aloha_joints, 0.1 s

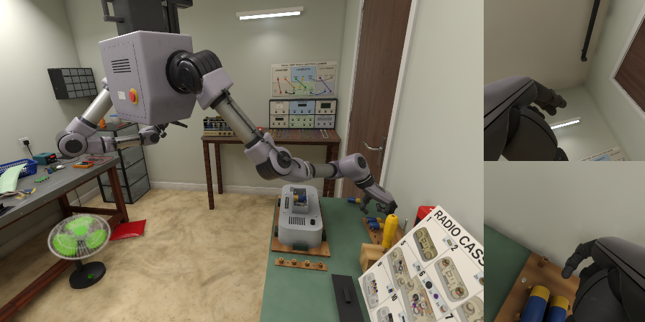R joints 16 32 57 -3 -57 64, 474 -645 62, 0 0 -100, 39 -92 0, 38, tips 15 10 116, 24 82 116, 5 43 74, -11 40 66, -27 37 59. L joints -52 10 140 10 30 0, 311 269 381, 98 -14 -16, -17 -4 -98, 96, tips 15 12 123, 26 -105 124, 5 -106 125, -16 -106 122, -40 -102 103. Torso joints 587. Base. Camera -431 -802 590, 69 63 -35, 67 -74 -4
[-0.907, 0.174, 2.444, 0.174, 0.521, 0.000, 1.00, 0.015, 0.012, 0.123, 0.026, -0.105, 0.124, 0.005, -0.106, 0.125, -0.016, -0.106, 0.122, -0.040, -0.102, 0.103, 0.272, 0.550, 1.004, -0.045, -0.993, 1.117, 0.40, 0.015, 0.010, 0.116, 0.024, 0.082, 0.116, 0.005, 0.043, 0.074, -0.011, 0.040, 0.066, -0.027, 0.037, 0.059, 0.587, 0.000, 0.000, 0.000]

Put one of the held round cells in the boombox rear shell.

[-0.907, 0.172, 2.443, 0.169, 0.522, 0.004, 1.00, 0.015, 0.012, 0.123, 0.026, -0.105, 0.124, 0.005, -0.106, 0.125, -0.016, -0.106, 0.122, -0.040, -0.102, 0.103, 0.309, 0.522, 0.933, -0.083, -0.953, 1.121, 0.40, 0.015, 0.010, 0.116, 0.024, 0.082, 0.116, 0.005, 0.043, 0.074, -0.011, 0.040, 0.066, -0.027, 0.038, 0.059, 0.587, 0.000, 0.000, 0.000]
